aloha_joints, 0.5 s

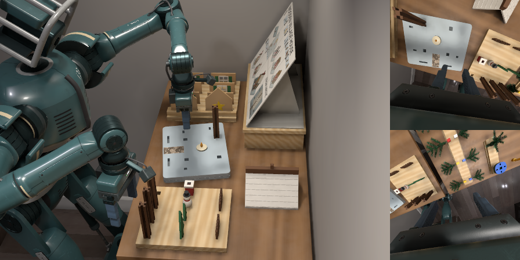R joints 117 62 -93 100 -73 108 -139, 424 -323 329, 0 0 -100, 0 -100 0, 84. L joints 108 48 -102 117 -79 87 -95, 395 180 208, 1 1 -100, 30 -95 -1, 36. Torso joints 391. Base. Camera 903 -1099 1202, -28 75 -60, 95 31 -6
[1.891, 0.840, -1.778, 2.049, -1.378, 1.512, -1.657, 0.33, 2.042, 1.080, -1.626, 1.750, -1.278, 1.883, -2.431, 0.76, 0.391, 0.000, 0.000, 0.000]

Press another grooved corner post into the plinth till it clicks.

[1.880, 0.485, -1.748, 2.009, -1.340, 1.428, -1.416, 0.33, 2.044, 1.080, -1.628, 1.751, -1.278, 1.882, -2.429, 0.76, 0.391, 0.000, 0.000, 0.000]
